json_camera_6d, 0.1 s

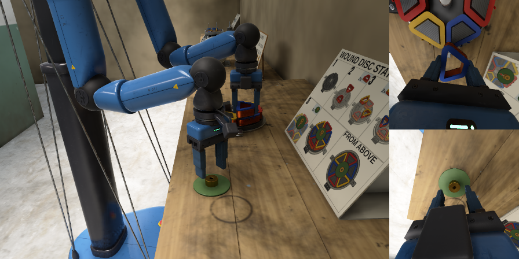R 39 90 689, 5 91 41, 80 -28 52, 52. L 164 -67 927, 6 91 41, 98 2 -18, 56. Base. Camera 420, -6 -91 -41
{"right": {"position": [0.039, 0.090, 0.689], "rotation": [-0.592, -0.305, 0.746, 0.804, -0.284, 0.522], "gripper": 0.052}, "left": {"position": [0.164, -0.067, 0.927], "rotation": [0.169, -0.412, 0.895, 0.984, 0.017, -0.178], "gripper": 0.056}, "base": [0.000, 0.000, 0.000]}

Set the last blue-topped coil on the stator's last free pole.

{"right": {"position": [0.039, 0.090, 0.689], "rotation": [-0.592, -0.304, 0.747, 0.804, -0.284, 0.522], "gripper": 0.052}, "left": {"position": [0.150, -0.088, 0.977], "rotation": [0.465, -0.386, 0.797, 0.883, 0.144, -0.446], "gripper": 0.046}, "base": [0.000, 0.000, 0.000]}
